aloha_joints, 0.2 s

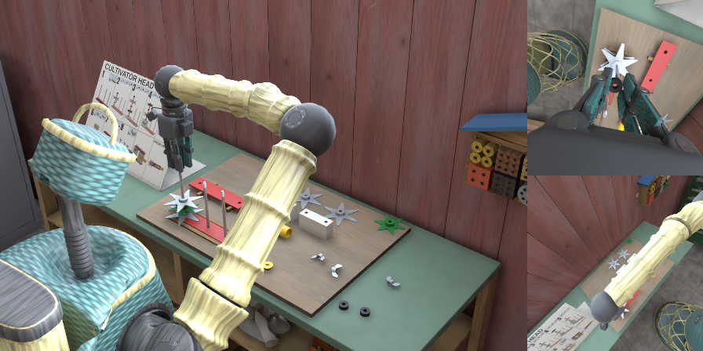R joints 129 6 79 95 -51 -82 -2, 568 229 202, -1 -1 -100, 100 -9 -1, 20. Torso joints 473. Camera -587 -949 1194, 67 52 -54, 60 -80 -3
[2.244, 0.106, 1.378, 1.665, -0.895, -1.436, -0.042, 0.18, 0.473]

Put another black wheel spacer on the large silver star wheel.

[2.239, 0.098, 1.373, 1.662, -0.904, -1.421, -0.040, 0.10, 0.473]
